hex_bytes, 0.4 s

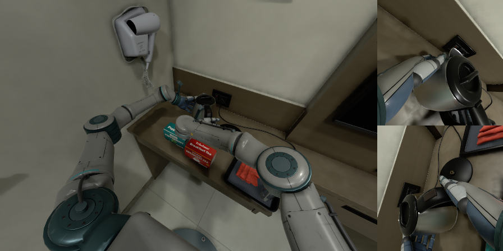R 81 509 534, 1 26 96, 78 60 -17, 28, tips 57 102 76, 27 141 92, 4 150 97, -19 144 89, -41 121 79. L 64 526 609, 85 34 -41, -18 -54 -82, 29, tips 67 -90 85, 32 -130 103, 6 -139 108, -22 -134 101, -47 -111 90. Camera 625, 0 74 67, 100 0 0

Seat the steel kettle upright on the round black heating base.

9297137B47E17E07E0B467E58187F380080080080080080080C7EE81680280C7F79298C077C7E18017E39D880F825819800800800800800800808822812800800800
